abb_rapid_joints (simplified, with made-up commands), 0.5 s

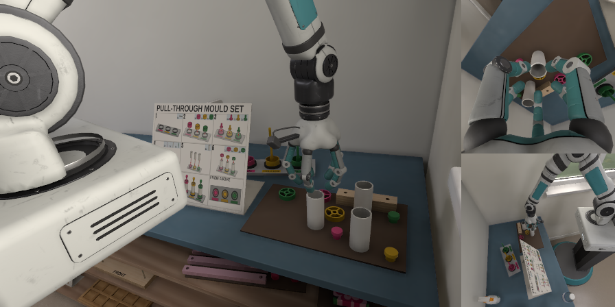R joints 10 36 117 0 27 -22, 513 -82 137, 0 0 -100, 98 21 0, 52, tips 0 -34 147, 32 -11 147, 20 28 147, -20 28 147, -32 -11 146. Torso joints 684. Base. Camera -2 -375 495, 61 67 -42, 68 -72 -13
MoveAbsJ [10.3,36.4,116.6,0.0,27.0,-22.5], v10, fine, tool0;
g_MoveTo 52.4;
Set_thumb [0.0,-34.0,146.7];
Set_index [32.4,-10.6,146.8];
Set_middle [20.1,27.6,146.9];
Set_ring [-20.2,27.9,146.6];
Set_little [-32.5,-10.6,146.5];
Set_torso [683.9];
Set_base [0.0,0.0,0.0];

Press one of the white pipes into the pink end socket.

MoveAbsJ [10.3,39.8,115.6,0.0,24.6,-22.4], v40, fine, tool0;
g_MoveTo 52.3;
Set_thumb [0.0,-34.4,146.7];
Set_index [32.1,-11.0,146.7];
Set_middle [20.5,27.8,147.0];
Set_ring [-19.7,27.5,146.4];
Set_little [-32.2,-10.9,146.5];
